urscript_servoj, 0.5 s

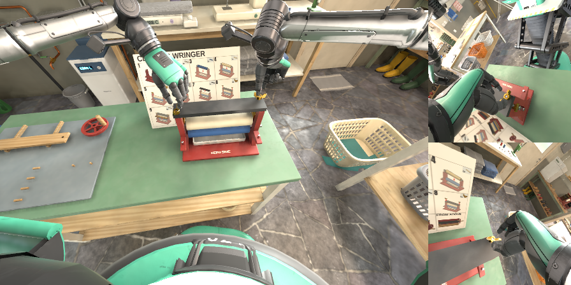R joints 108 30 -104 97 64 -86 97, 558 -97 240, -1 -2 -100, 88 -48 0, 12, tips 16 28 125, 15 66 125, 6 44 74, -10 40 66, -22 39 59. L joints 98 50 -93 87 129 -85 -83, 461 168 240, -1 0 -100, 48 88 0, 12, tips 15 -28 124, 15 -66 125, 6 -43 74, -10 -40 66, -21 -39 60. Torso joints 282. Base. Head 6 50. Camera 113 9 546, 57 7 -82, 11 -99 -1
servoj([1.8898, 0.5159, -1.8148, 1.6901, 1.1142, -1.5041, 1.6999]) # right
rq_move(223) # right
set_thumb([0.016, 0.028, 0.125]) # right
set_index([0.015, 0.066, 0.125]) # right
set_middle([0.006, 0.044, 0.074]) # right
set_ring([-0.010, 0.040, 0.066]) # right
set_little([-0.022, 0.039, 0.059]) # right
servoj([1.7174, 0.8722, -1.6208, 1.5174, 2.2537, -1.4875, -1.4542]) # left
rq_move(224) # left
set_thumb([0.015, -0.028, 0.124]) # left
set_index([0.015, -0.066, 0.125]) # left
set_middle([0.006, -0.043, 0.074]) # left
set_ring([-0.010, -0.040, 0.066]) # left
set_little([-0.021, -0.039, 0.060]) # left
set_torso([0.282])
set_base([0.000, 0.000, 0.0000])
set_head([0.1059, 0.8711])

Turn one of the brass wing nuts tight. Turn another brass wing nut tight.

servoj([1.8288, 0.7897, -1.7442, 1.7265, 1.4274, -0.9080, 0.4238]) # right
set_thumb([0.015, 0.028, 0.125]) # right
set_index([0.015, 0.066, 0.126]) # right
set_ring([-0.010, 0.041, 0.066]) # right
set_little([-0.021, 0.039, 0.059]) # right
servoj([1.8075, 1.1940, -1.6997, 2.0109, 1.7560, -0.9182, -0.2133]) # left
rq_move(222) # left
set_thumb([0.015, -0.027, 0.124]) # left
set_index([0.015, -0.067, 0.125]) # left
set_little([-0.021, -0.039, 0.059]) # left
set_torso([0.281])
set_base([0.000, 0.000, 0.0002])
